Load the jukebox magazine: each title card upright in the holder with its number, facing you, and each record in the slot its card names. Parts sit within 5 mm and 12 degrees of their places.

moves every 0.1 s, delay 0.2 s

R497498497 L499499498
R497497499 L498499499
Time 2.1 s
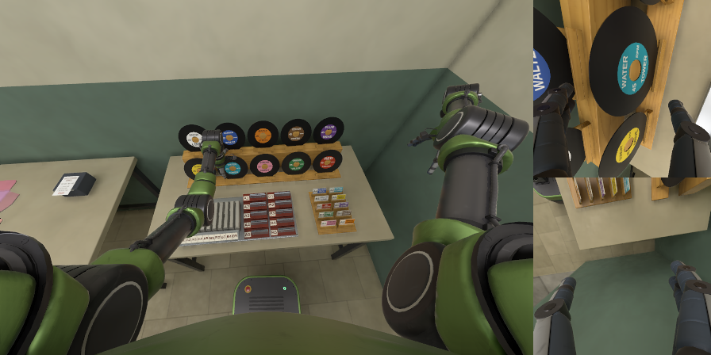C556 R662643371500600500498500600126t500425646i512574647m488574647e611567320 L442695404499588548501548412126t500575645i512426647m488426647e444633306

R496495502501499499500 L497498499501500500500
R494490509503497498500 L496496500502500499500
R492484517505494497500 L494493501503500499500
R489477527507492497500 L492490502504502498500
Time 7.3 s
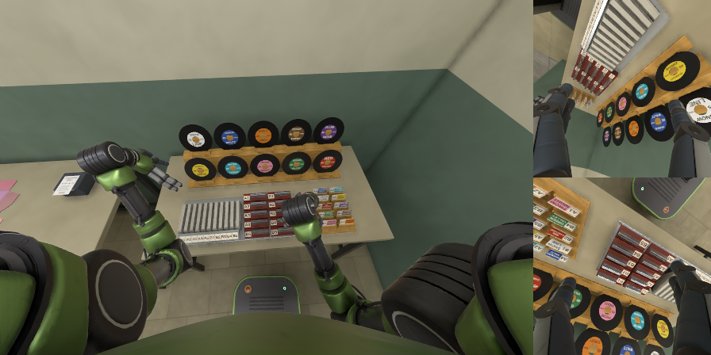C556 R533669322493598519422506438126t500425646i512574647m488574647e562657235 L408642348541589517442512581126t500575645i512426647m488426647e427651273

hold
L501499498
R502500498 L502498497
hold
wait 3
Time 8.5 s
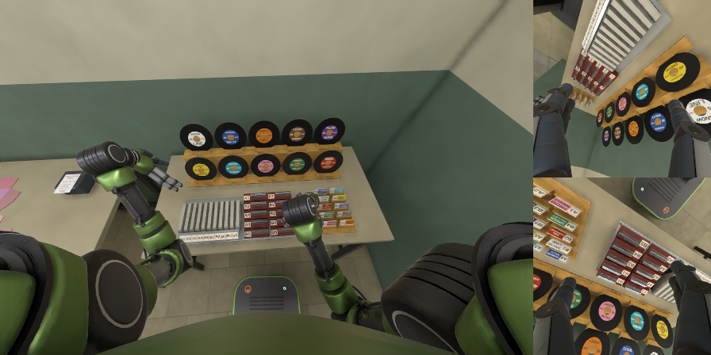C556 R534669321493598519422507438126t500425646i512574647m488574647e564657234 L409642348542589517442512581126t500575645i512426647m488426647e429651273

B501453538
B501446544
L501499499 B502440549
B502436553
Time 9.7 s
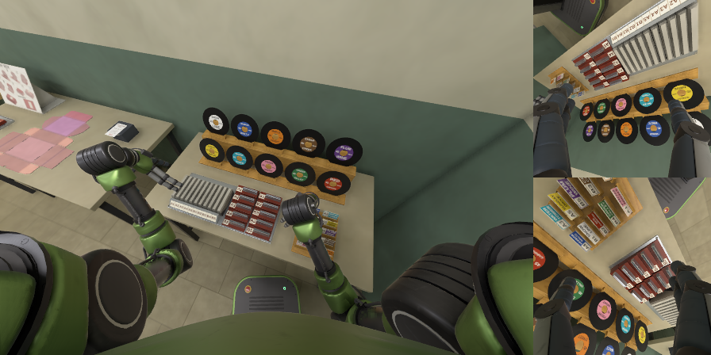C556 R533669322493598519422506438126t500425646i512574647m488574647e561657235 L408641348542589517442512581126t500575645i512426647m488426647e426651273

B501457536
B500466528
B500475520
B500485513
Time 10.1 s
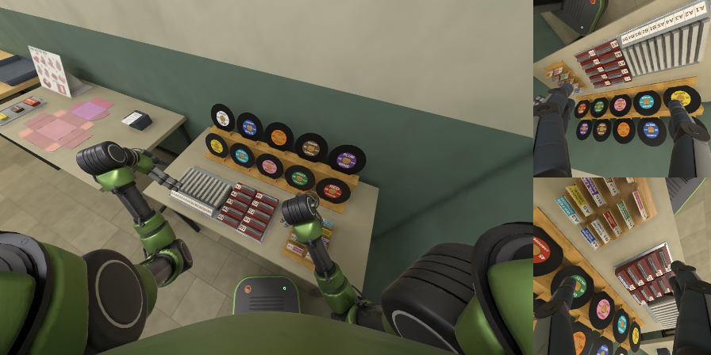C556 R532670322493598519422506438126t500425646i512574647m488574647e559657234 L408641348542589517442512581126t500575645i512426647m488426647e424651274

hold
hold
R497499499
hold
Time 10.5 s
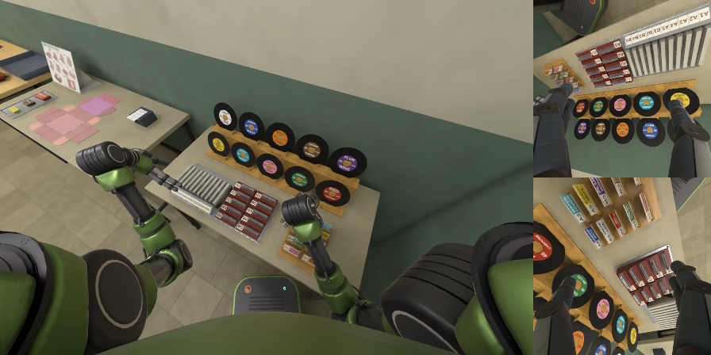C556 R532669321493598519422506438126t500425646i512574647m488574647e561657235 L408641348542589517442512581126t500575645i512426647m488426647e426651273

hold
hold
hold
hold
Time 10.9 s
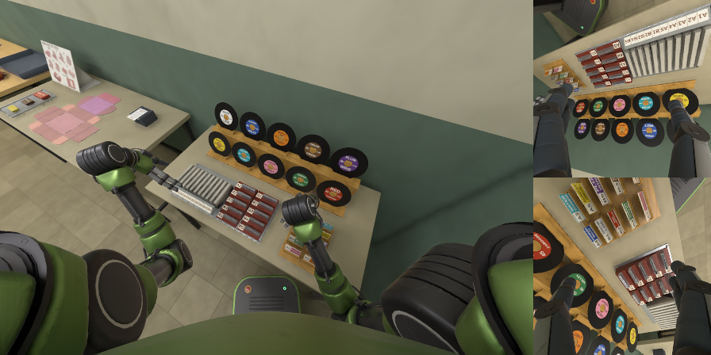C556 R533669321493598519422506438126t500425646i512574647m488574647e562657234 L409641348542589517442512581126t500575645i512426647m488426647e427651273

hold
hold
R500500499 L500500499
R501505499e500506500 L501505499e500505500
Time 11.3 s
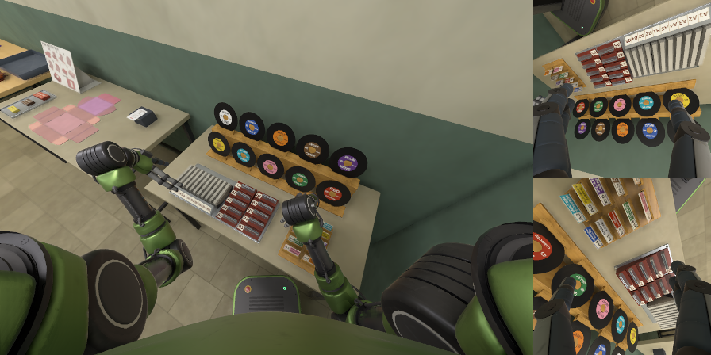C556 R533669321493598519422506438126t500425646i512574647m488574647e562657235 L408641348542589517442512581126t500575645i512426647m488426647e427651273

R501513499e500514500 L501513499e500514500
R501523499e500522500 L501522498e501522499
R501530499e501525498 L501529499e502527498
R501531499e501526498 L501531499e502528497
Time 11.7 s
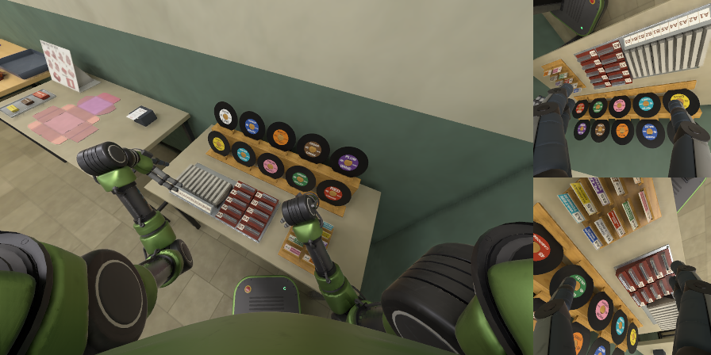C556 R533670321493598519422506438126t500425646i512574647m488574647e562657234 L408642348542589517442512581126t500575645i512426647m488426647e427651273

R501528499e501526499 L501528499e501527499
R500525499e500526500 L501525499e500526500
R500522499e499526502 L501522499e499525502
R500517499e498524504 L501516499e497522505
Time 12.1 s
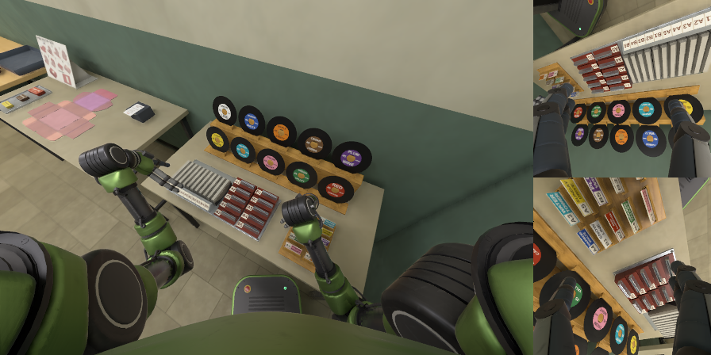C556 R533671321493598519422506438126t500425646i512574647m488574647e563657234 L409643348542589517442512581126t500575645i512426647m488426647e428651272

R501509499
hold
hold
hold
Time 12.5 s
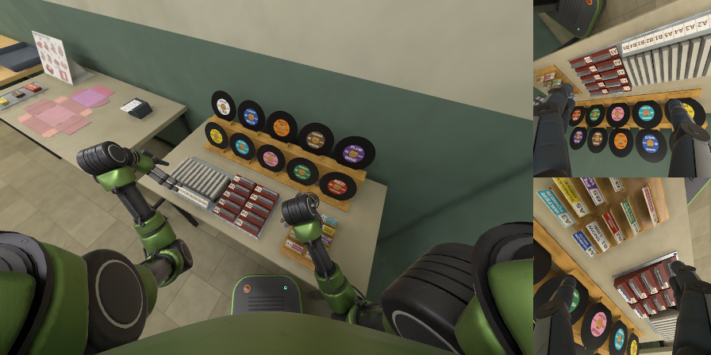C556 R533669321493598519422506438126t500425646i512574647m488574647e562656234 L409641348542589517442512581126t500575645i512426647m488426647e427651273

R502500498t500503500i500497500m500497500
R502500498t500512500i500489500m500489500
R503500498i500488500m500488500
R504500498t500511499i500489499m500489499
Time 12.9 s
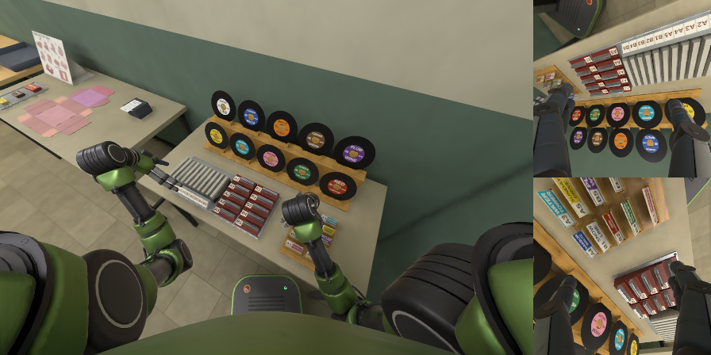C556 R533669321493598519422506438126t500427646i512571647m488571647e562657235 L409641348542589517442512581126t500575645i512426647m488426647e427651273

R505501498500499500500t500511499i500490499m500490499
R506502498499499500500t500511500i500489500m500489500
R508504498499498501500t500512500i500488500m500488500
R510506498498498501500t500513500i500487500m500487500
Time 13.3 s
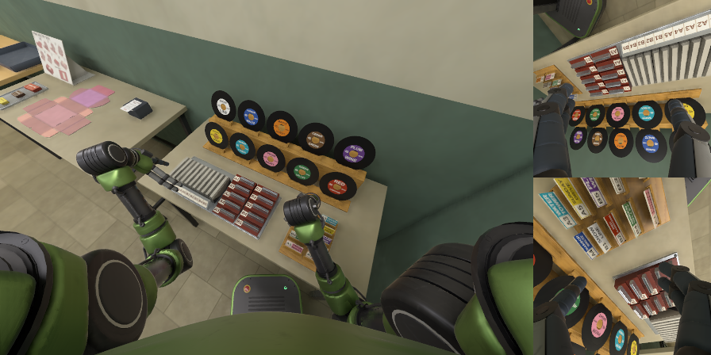C556 R534670321493598519422506438096t500443645i512556646m488556646e563657234 L409641348542589517442512581126t500575645i512426647m488426647e427651273

R512507497498497501500t500512500i500488500m500488500
R513508497498497501500t500512500i500488500m500488500
R515509498498496501500t500512500i500488500m500488500
R517511498497496501500t500512500i500488500m500488500
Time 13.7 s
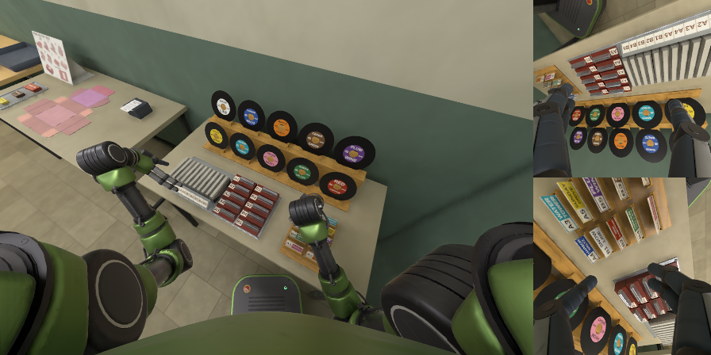C556 R538672320491598516424504435063t500459645i512540647m488540647e563656230 L409641348542589517442512581126t500575645i512426647m488426647e427651273

R519513498496495502500t500512500i500488500m500488500
R519514498495494502500t500512500i500488500m500488500
R520514499495494502500t500512500i500488500m500488500
R521514499495494502500t500511500i500488500m500488500
